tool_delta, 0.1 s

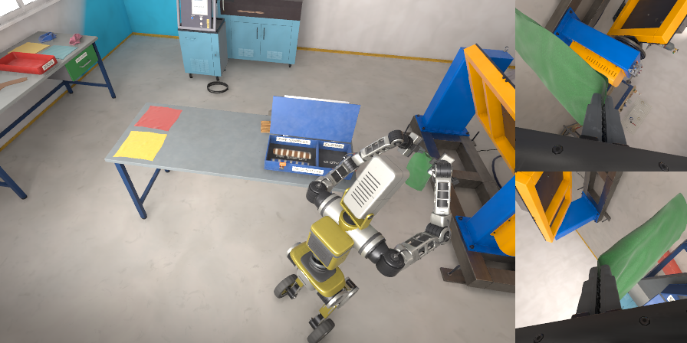R 913 972 987, 47 50 73, -45 84 -29, 2. L 861 970 1070, 86 50 13, 45 -85 29, 2. Base. Camera 1386, 2 73 68, 100 -2 0

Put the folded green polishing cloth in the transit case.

R500500500500500500498 L500500500500500500498 B513501573
